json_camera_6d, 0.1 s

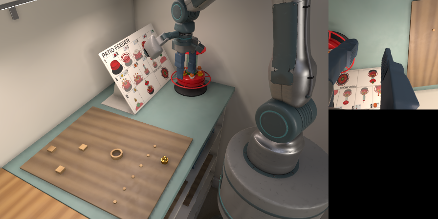R 67 -138 996, -3 82 58, -76 36 -54, 51. Base. Camera 694, -1 -79 -61
{"arm": {"position": [0.067, -0.138, 0.996], "rotation": [0.649, 0.453, -0.612, -0.761, 0.359, -0.541], "gripper": 0.051}, "base": [0.000, 0.000, 0.000]}

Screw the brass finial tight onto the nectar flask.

{"arm": {"position": [0.053, -0.082, 0.965], "rotation": [0.843, 0.310, -0.440, -0.538, 0.458, -0.707], "gripper": 0.051}, "base": [0.000, 0.000, 0.000]}
